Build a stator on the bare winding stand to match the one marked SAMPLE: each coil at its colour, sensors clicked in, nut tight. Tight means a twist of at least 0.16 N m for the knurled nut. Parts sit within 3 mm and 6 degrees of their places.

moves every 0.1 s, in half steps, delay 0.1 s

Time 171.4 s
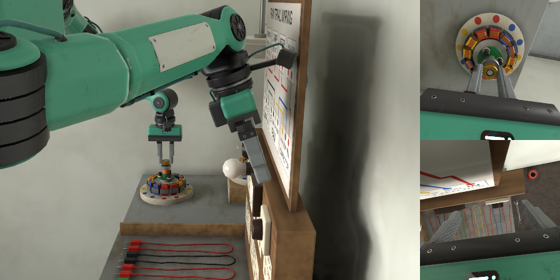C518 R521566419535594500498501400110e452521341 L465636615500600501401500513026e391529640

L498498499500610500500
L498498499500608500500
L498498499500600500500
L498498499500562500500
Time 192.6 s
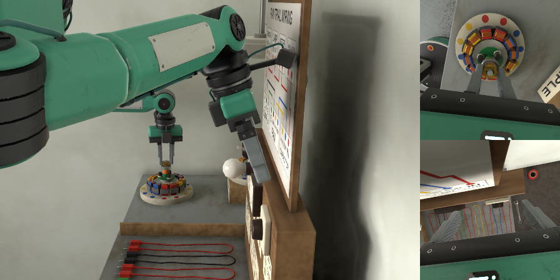C518 R521566419535594500498501400110e452521341 L465637614499600500600501509026e372576606

L496498499499618502500
L496498499499618502500e520426570
L496498499499616502500
L496498499500616500500
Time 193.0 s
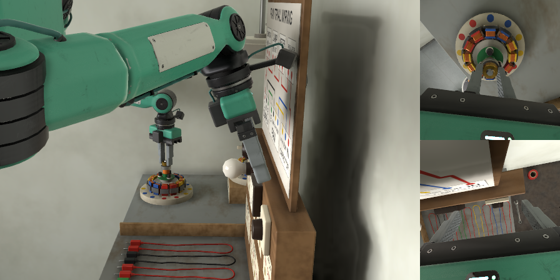C518 R521566419535594500498501400110e452521341 L465637615499600500568501427026e374560622

L496498499500616500500
L496498499499618502500
L496498499499618502500
L496498499500618500500
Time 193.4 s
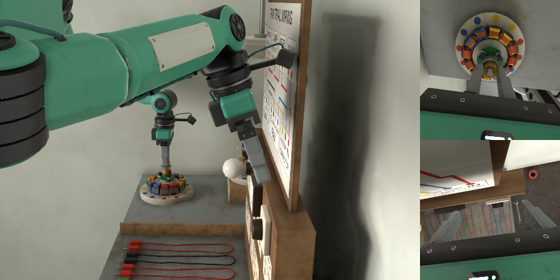C518 R521566419535594500498501400110e452521341 L465637615499600500485500401026e380546633

L496498499500616500500
L496498499500616500500
L496498499500618500500
L496498499499616502500e524478509
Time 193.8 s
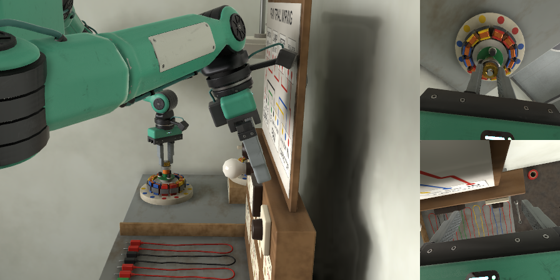C518 R521566419535594500498501400110e452521341 L465637615500600500413500450026e388534639

L496498499502616501500
L496498499500618500500
L496498499500618500500
L496498499500618500500
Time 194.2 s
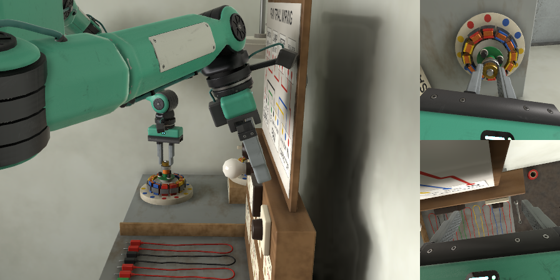C518 R521566419535594500498501400110e452521341 L465637615500600500407500537026e393528641

L496498499500616500500
L496498499500608500500
L496498499500568500500
hold
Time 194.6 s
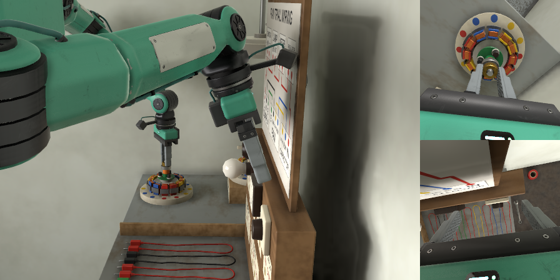C518 R521566419535594500498501400110e452521340 L466637615500600500463500593026e397524642

hold
hold
L496498499502546501500
L496498499500586500500
